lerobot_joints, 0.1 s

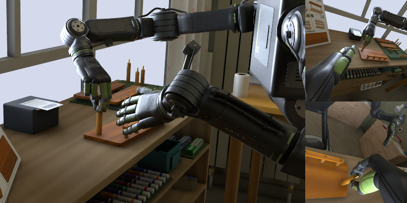R joints 78 16 -81 51 118 -92 -95, 515 -62 98, -5 4 -100, -63 78 6, 8, tips 15 35 124, 24 58 126, 7 57 125, -10 41 59, -21 40 54. L joints -6 52 10 121 103 -70 20, 337 203 157, -34 -75 -57, -93 37 7, 30, tips 56 -104 75, 26 -144 96, 5 -154 102, -17 -144 97, -39 -121 88. Torso joints 385. Base. Camera 372 1247 469, 0 -97 -26, -100 -1 6
{"right_j1.pos": 78.4, "right_j2.pos": 16.3, "right_j3.pos": -80.7, "right_j4.pos": 50.6, "right_j5.pos": 117.8, "right_j6.pos": -91.8, "right_j7.pos": -95.2, "right_grip.pos": 8, "right_thumb_x.pos": 14.9, "right_thumb_y.pos": 34.8, "right_thumb_z.pos": 124.2, "right_index_x.pos": 23.9, "right_index_y.pos": 58.0, "right_index_z.pos": 126.0, "right_middle_x.pos": 6.7, "right_middle_y.pos": 56.9, "right_middle_z.pos": 125.2, "right_ring_x.pos": -10.0, "right_ring_y.pos": 40.5, "right_ring_z.pos": 59.0, "right_little_x.pos": -21.4, "right_little_y.pos": 40.4, "right_little_z.pos": 53.8, "left_j1.pos": -5.7, "left_j2.pos": 52.3, "left_j3.pos": 10.4, "left_j4.pos": 121.4, "left_j5.pos": 103.4, "left_j6.pos": -70.5, "left_j7.pos": 20.1, "left_grip.pos": 31, "left_thumb_x.pos": 55.6, "left_thumb_y.pos": -103.8, "left_thumb_z.pos": 74.5, "left_index_x.pos": 26.4, "left_index_y.pos": -143.8, "left_index_z.pos": 96.4, "left_middle_x.pos": 4.8, "left_middle_y.pos": -153.5, "left_middle_z.pos": 102.2, "left_ring_x.pos": -17.2, "left_ring_y.pos": -144.5, "left_ring_z.pos": 97.2, "left_little_x.pos": -39.3, "left_little_y.pos": -120.6, "left_little_z.pos": 88.2, "t1.pos": 385.3, "forward.pos": 0.0, "left.pos": 0.0, "turn_left.pos": 0.0}

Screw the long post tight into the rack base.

{"right_j1.pos": 76.8, "right_j2.pos": 27.2, "right_j3.pos": -81.1, "right_j4.pos": 68.6, "right_j5.pos": 115.6, "right_j6.pos": -73.0, "right_j7.pos": -70.9, "right_grip.pos": 0, "right_thumb_x.pos": 16.2, "right_thumb_y.pos": 46.2, "right_thumb_z.pos": 120.6, "right_index_x.pos": 22.1, "right_index_y.pos": 50.2, "right_index_z.pos": 123.2, "right_middle_x.pos": 6.4, "right_middle_y.pos": 52.6, "right_middle_z.pos": 123.2, "right_ring_x.pos": -10.1, "right_ring_y.pos": 41.1, "right_ring_z.pos": 56.9, "right_little_x.pos": -21.1, "right_little_y.pos": 40.5, "right_little_z.pos": 52.4, "left_j1.pos": -5.6, "left_j2.pos": 52.3, "left_j3.pos": 10.3, "left_j4.pos": 121.5, "left_j5.pos": 103.4, "left_j6.pos": -70.4, "left_j7.pos": 20.3, "left_grip.pos": 31, "left_thumb_x.pos": 55.7, "left_thumb_y.pos": -103.8, "left_thumb_z.pos": 75.0, "left_index_x.pos": 26.4, "left_index_y.pos": -142.8, "left_index_z.pos": 96.9, "left_middle_x.pos": 4.8, "left_middle_y.pos": -153.6, "left_middle_z.pos": 102.1, "left_ring_x.pos": -17.2, "left_ring_y.pos": -144.5, "left_ring_z.pos": 97.1, "left_little_x.pos": -39.9, "left_little_y.pos": -123.0, "left_little_z.pos": 85.0, "t1.pos": 384.9, "forward.pos": 0.0, "left.pos": 0.1, "turn_left.pos": 0.0}
